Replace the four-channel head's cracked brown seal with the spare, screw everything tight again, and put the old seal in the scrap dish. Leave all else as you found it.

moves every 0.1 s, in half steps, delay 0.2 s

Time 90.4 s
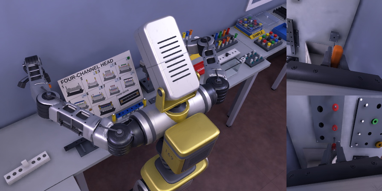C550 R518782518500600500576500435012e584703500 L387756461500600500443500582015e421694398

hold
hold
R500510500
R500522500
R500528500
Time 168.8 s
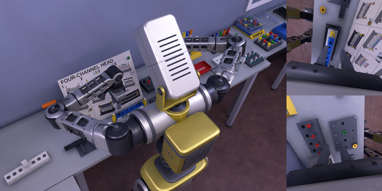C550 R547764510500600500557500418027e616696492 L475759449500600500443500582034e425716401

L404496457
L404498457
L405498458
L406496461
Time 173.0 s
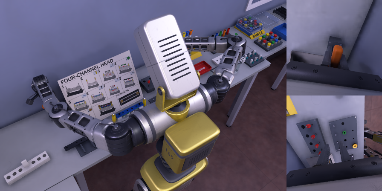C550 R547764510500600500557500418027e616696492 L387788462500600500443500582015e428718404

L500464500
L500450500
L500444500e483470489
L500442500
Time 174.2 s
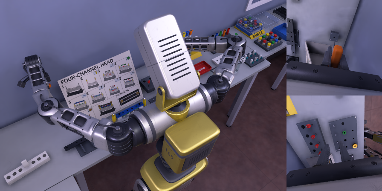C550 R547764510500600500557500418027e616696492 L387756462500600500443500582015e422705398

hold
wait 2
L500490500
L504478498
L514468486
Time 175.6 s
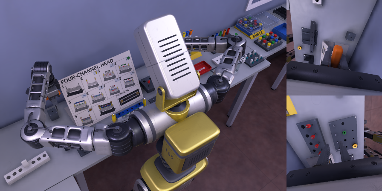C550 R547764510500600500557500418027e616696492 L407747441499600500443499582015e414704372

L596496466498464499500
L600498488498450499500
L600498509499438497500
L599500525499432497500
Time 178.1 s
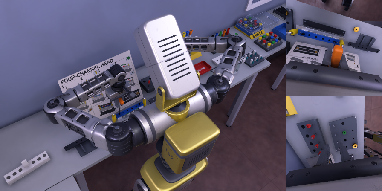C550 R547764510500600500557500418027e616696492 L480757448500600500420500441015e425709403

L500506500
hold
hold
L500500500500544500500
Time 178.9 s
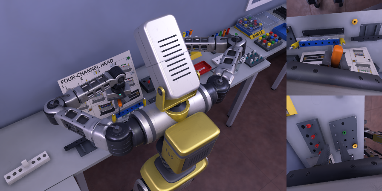C550 R547764510500600500557500418027e616696492 L480758448500600500401500490015e424710402

L497500501499608502500
L499500502501608503500
L499500502500606500500
L499500502500606500500
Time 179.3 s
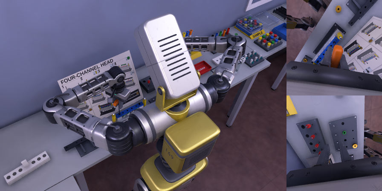C550 R547764510500600500557500418027e616695492 L480758448500600500418500558015e424708402

L499500502502608501500
L499500502502608501500e499486502
L499500502500608500500
L499500502500606500500
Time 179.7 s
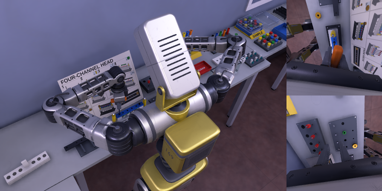C550 R547764510500600500557500418027e616695492 L480758448500600500496500600015e424706402

L501500503502606501500
L501500503502608501500
L501500503500608500500
L501500503500606500500e501488503
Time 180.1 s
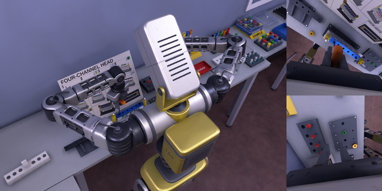C550 R547764510500600500557500418027e616696492 L480758448500600500562500578015e424705402

L502500501502606501500
L502500501502608501500
L502500501500608500500
L502500501500608500500
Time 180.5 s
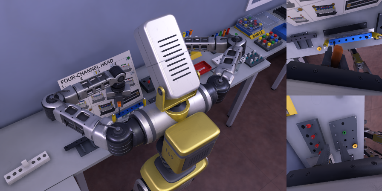C550 R547764510500600500557500418027e616696492 L480758449500600500600500509015e424703403

L502500501501592498500
L500500500501514498500
L499500502501432498500e498500496
L499500502502396501500
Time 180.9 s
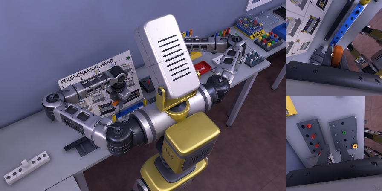C550 R547764510500600500557500418027e616696492 L480759449500600500583500444015e424703403

L499500502502388501500
L497500501500388500500
L497500501501388498500e499502497
L498500499502388501500
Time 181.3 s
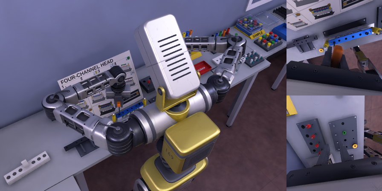C550 R547764510500600500557500418027e616695492 L480758449500600500598500518015e424703403

L498500499502388501500
L498500499500388500500
R500500500 L498500499500386500500
L500500500500386500500e500502500
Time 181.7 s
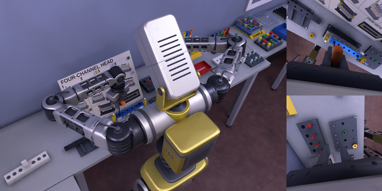C550 R547764510500600500557500418027e616696492 L480758448500600500551500586015e424704402

L500500500500388500500
L500500500500388500500
L500500500502388501500
L501500498502388501500
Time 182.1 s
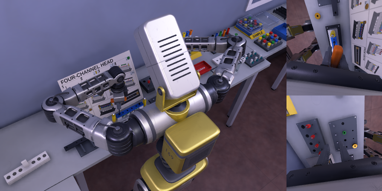C550 R547764510500600500557500418027e616696492 L480758448500600500459500591015e424706402

L501500498500388500500
L500500500500388500500e502504501
L502500501500388500500
L502500501500388500500
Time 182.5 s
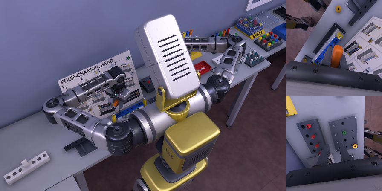C550 R547764510500600500557500418027e616696492 L480758448500600500408500539015e424708402

L502500501500388500500
L502500501500388500500e500506500
L502500501500396500500
L500500500500436500500
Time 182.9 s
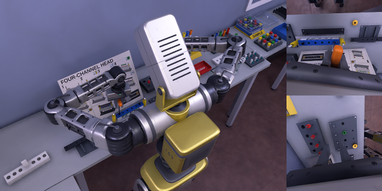C550 R547764510500600500557500418027e616696492 L480758448500600500415500447015e425710403

L500500500500478500500
hold
hold
hold
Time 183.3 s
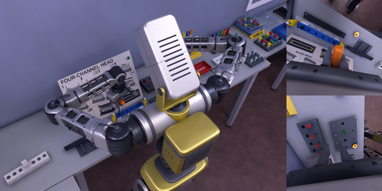C550 R547764510500600500557500418027e616696492 L480758448500600500434500425015e425711403

L500500500500474500500
L500500500500454500500
L500500500500466500500
hold
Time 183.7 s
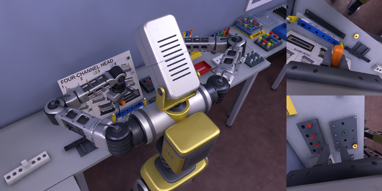C550 R547764510500600500557500418027e616696492 L480758448500600500444500417015e425711403

hold
hold
hold
L500500500500476500500
L500500500500454500500
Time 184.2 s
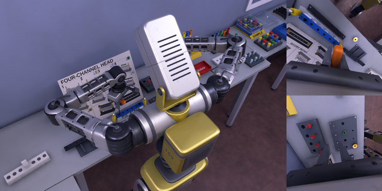C550 R547764510500600500557500418027e616696492 L480758448500600500452500412015e425712403

L500500500500466500500
hold
hold
L500492500500500500500
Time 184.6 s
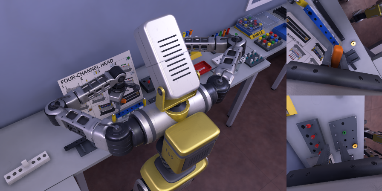C550 R547764510500600500557500418027e616696492 L480758448500600500473500404015e425712402

L500482500
L500474500
L502474501
L510474507500506500500
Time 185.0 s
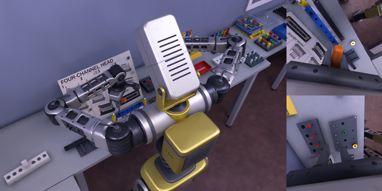C550 R547764510500600500557500418027e616696492 L480755448500600500473500404015e425711403

L519476515500516500500e512480525
L539484528500530500500
L557496541500544500500
L570500550500554500500
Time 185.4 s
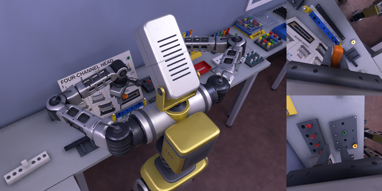C550 R547764510500600500557500418027e616695492 L485750451500600500462500408015e428707409

L575500553501558498500
L567500547503552499500
L552502537502540501500
L533510522500524500500
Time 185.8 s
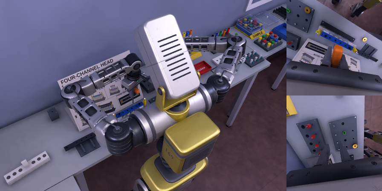C550 R547764510500600500557500418027e616696492 L501750462500600500428500431015e441707423

L515518510501512498500
L505524503
L500522500
L500512500500500500500
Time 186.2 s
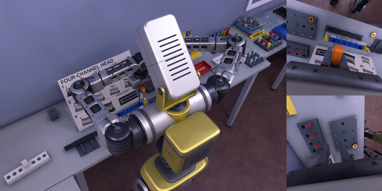C550 R547764510500600500557500418027e616695492 L505754465500600500420500440015e446708426

L500504500
hold
hold
L500506500
L500512500
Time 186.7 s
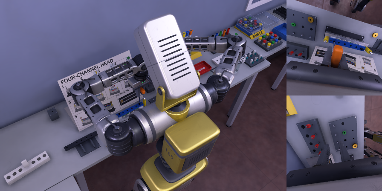C550 R547764510500600500557500418027e616696492 L505756465500600500420500440015e446709425

L498514499
L498510499
L500506500
hold
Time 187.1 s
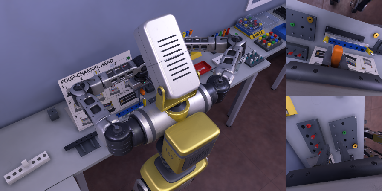C550 R547764510500600500557500418027e616696492 L505758465500600500420500440015e446710425

hold
L500502500500546500500
L498502499500592500500e497486501
L497502501500608500500
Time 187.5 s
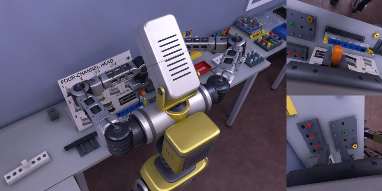C550 R547764510500600500557500418027e616695492 L505758465500600500417500444015e446711425

L497502501499610502500
L497502501499610502500
L497502501500610500500
L497502501500610500500
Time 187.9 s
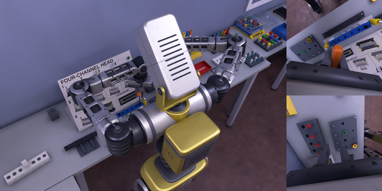C550 R547764510500600500557500418027e616695492 L505758465500600500403500522015e445708425

L499502502500608500500e499486502
L498502503499608502500
L498502503502610501500
L499502502502610501500
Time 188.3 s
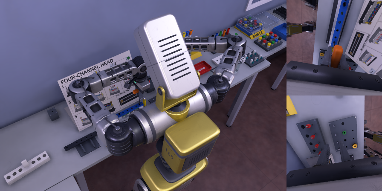C550 R547764510500600500557500418027e616695492 L505758465501600500451501587015e445706425

L499502502502610501500
L501502503502610501500
L501502503500610500500
L501502503500610500500e504486505
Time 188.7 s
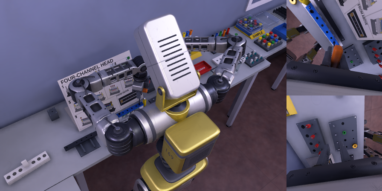C550 R547764510500600500557500418027e616696492 L505758466500600500532500595015e445705425

Re500496500 L501502503502610501500
L501502503502610501500
L502502501502610501500
L502502501500608500500
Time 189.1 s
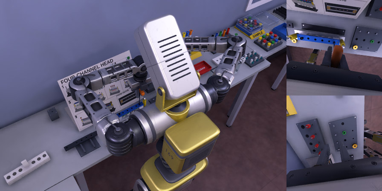C550 R547764510500600500557500418027e616696492 L505758466500600500592500540015e445702426

L502502501500608500500
L502502501501610498500
L500502500501596498500
L500502500500516500500
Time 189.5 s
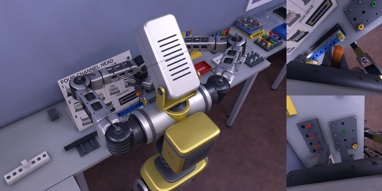C550 R547764510500600500557500418027e616695492 L505759466500600499587500450015e445702426

L499502502502430501500
L499502502502392501500e498500499
L499502502500384500500
L499502502500382500500
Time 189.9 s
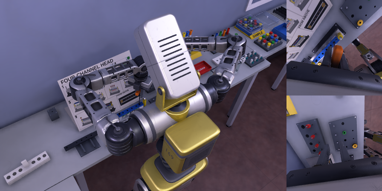C550 R547764510500600500557500418027e616695492 L505758466500600500597500476015e445702426

L497502501502382501500
L497502501502382501500e498502499
L497502501500382500500
L497502501500384500500
